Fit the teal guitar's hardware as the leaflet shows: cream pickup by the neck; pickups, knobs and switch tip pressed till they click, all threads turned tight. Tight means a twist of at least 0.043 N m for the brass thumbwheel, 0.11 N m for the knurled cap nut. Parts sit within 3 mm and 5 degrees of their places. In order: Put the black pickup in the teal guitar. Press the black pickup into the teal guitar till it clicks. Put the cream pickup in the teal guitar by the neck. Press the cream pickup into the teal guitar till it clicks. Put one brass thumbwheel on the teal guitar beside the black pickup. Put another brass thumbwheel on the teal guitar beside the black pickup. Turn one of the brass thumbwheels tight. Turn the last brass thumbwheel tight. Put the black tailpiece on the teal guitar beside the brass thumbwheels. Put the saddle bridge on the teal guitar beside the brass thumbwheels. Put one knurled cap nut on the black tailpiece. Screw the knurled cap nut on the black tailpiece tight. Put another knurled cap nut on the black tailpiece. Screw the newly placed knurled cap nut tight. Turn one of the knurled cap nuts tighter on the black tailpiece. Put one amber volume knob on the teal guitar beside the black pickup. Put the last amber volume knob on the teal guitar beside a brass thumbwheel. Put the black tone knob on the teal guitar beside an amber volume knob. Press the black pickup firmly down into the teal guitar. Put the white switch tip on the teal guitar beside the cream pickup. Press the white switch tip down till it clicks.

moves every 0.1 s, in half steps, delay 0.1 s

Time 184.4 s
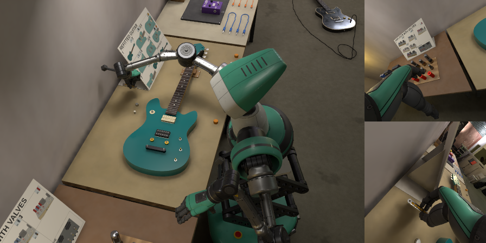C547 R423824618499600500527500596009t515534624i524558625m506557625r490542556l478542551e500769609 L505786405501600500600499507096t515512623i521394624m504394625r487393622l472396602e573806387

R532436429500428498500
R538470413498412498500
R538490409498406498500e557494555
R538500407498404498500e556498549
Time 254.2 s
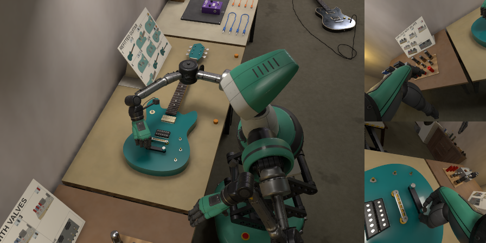C547 R452830517500600499555500416008t515531624i515564625m507543574r490540566l478539560e498788589 L516786402500600500600500508096t515512623i521394624m504394625r487393622l472396602e584806385

R502498498502462498500t500499500i501496500
R502498500502490500500i500498500
R502500502502504500500t500505499i501496499m500500499
R502500502502542500500t500510497i501492497m500500497r500500498l501501498
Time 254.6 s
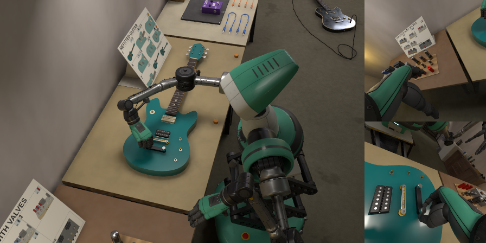C547 R452829517500600499567500426008t515530625i515563626m507543574r490540566l478539560e497788583 L516786402501600500600499508096t515512623i521394624m504394625r487393622l472396602e584806385

R500500502502586500500t501515496i502488496r500500497e527496585
R500500502500612502500m500500497r500500497l501501497
R502498502498616502500m500500497r500500497e545480598
R502498500498612502500m500500497r500500497l500500498
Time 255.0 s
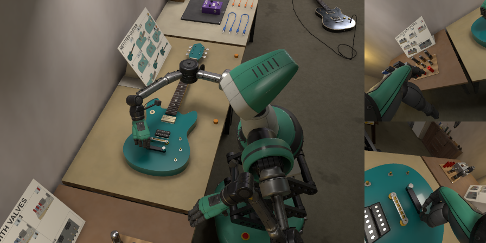C547 R452830517500600501508501400003t513534624i516560625m507543570r490540562l479540556e503787600 L516786402501600500600499508096t515512623i521394624m504394625r487393622l472396602e584806385

R500498500498608502500t504511497m500500497r500500497l500500498
R500496500498604504500m500500497r500500497l500500498e529460539
R500496500498600504500
R502496498498600504500m500500497r500501497l500501498
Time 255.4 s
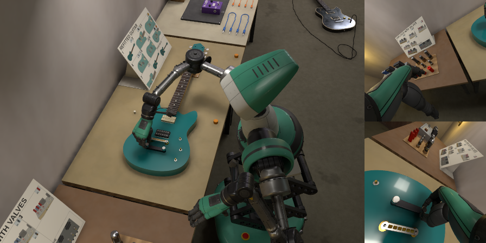C547 R452830517500600501447501415003t514534624i516560625m507544567r490540559l479540554e508781608 L516786402501600500600499508096t515512623i521394624m504394625r487393622l472396602e584806385

R502496498498604502500e490486481
R500496498498610502500
R500494498500616504500t504511497m500501498r500501499l500501498
R500494496500618504500e459480418
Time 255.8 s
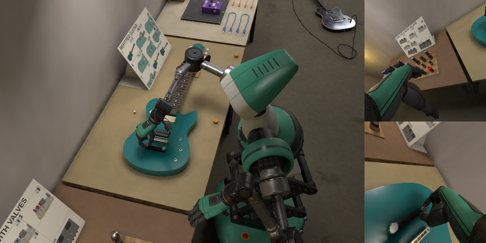C547 R452830518501600500402501481003t512534624i516560625m507544564r490541557l478541552e505777603 L516786402501600500600499508096t515512623i521394624m504394625r487393622l472396602e584806385

R500494496500618504500t507511497r500501499e459478402
R500494496500618502500t510513496i501490497r500501499e463474392
R501494494502618502500t512512496
R501494494502618502500e480470386
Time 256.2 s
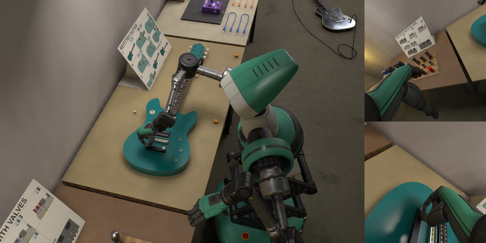C547 R452830518501600499419501558003t512535624i516559625m507545563r490543556l478542551e498773584 L516786402500600500600500508096t515512623i521394624m504394625r487393622l472396602e584806385

R499494494500618502500e492460387
R496492496500604502500e499466401
R496492496502564502500e501486440
Re500496474
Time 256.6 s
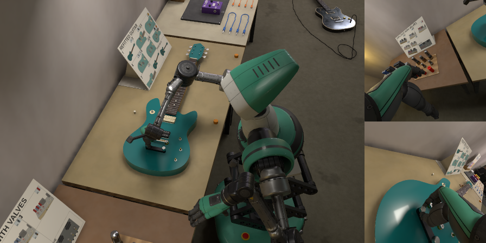C547 R453830517501600500472500596002t514535623i516560625m507545563r490543556l478542551e497768567 L516786402500600500600500508096t515512623i521394624m504394625r487393622l472396602e584806385

hold
hold
Rt506510498
R494494499498498502500t503504499i501495499
R494494499498494502500t500500499i500501500
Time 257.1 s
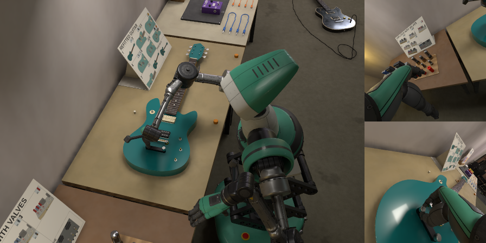C547 R453830517500600501473500596003t514535624i516560625m507545563r490543556l478542551e497768566 L516786402500600500600500508096t515512623i521394624m504394625r487393622l472396602e584806385

R494494499500484500500t500499500
R496496500500444500500t501499500i500501500
R498498500500402498500t501499500i500502500e514474573
R500498502500378498500t501497500i500503500
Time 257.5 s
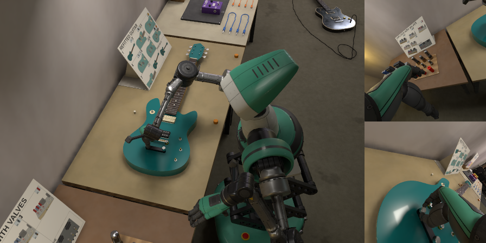C547 R452830517500600500458500591006t513533624i515563625m507545563r490543556l478542551e498767569 L516786402501600501600499508096t515512623i521394624m504394625r487393622l472396602e584806385

R502500502500372498500t500497499e527486607
R502500500500372498500
R502500500500372500500t500499500m500499503r500499502l500499501e536514610
R502504502500376498500t500499501m500499506r500497503
